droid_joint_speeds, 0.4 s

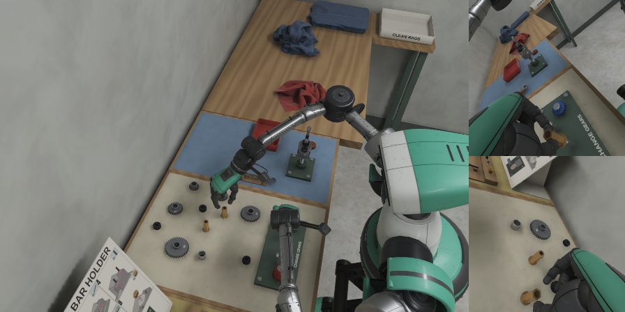R joints 115 44 -111 98 93 -43 12, 566 -91 66, -1 0 -100, 74 68 -1, 16, tips 15 25 125, 15 68 126, 7 43 74, -10 40 66, -22 39 60. L joints 114 49 -97 127 110 -51 -15, 343 -1 114, 0 -1 -100, -1 100 -1, 3, tips 15 -34 124, 16 -59 126, 6 -45 63, -10 -42 56, -22 -42 51. Torso joints 225. Base. Camera 344 766 1142, 16 -70 -70, -96 -26 4

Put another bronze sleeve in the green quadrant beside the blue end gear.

[-0.09, -0.01, -0.07, 0.01, -0.15, 0.11, 0.11, 0.84, 0.000, 0.000, 0.000, 0.000, 0.000, 0.000, 0.000, 0.000, 0.000, 0.000, 0.000, 0.000, 0.000, 0.000, 0.000, -0.05, 0.01, -0.15, 0.03, -0.11, 0.16, -0.03, 1.00, 0.000, 0.000, 0.000, 0.000, 0.000, 0.000, 0.000, 0.000, 0.000, 0.000, 0.000, 0.000, 0.000, 0.000, 0.000, 0.002, 0.000, 0.000, 0.000]
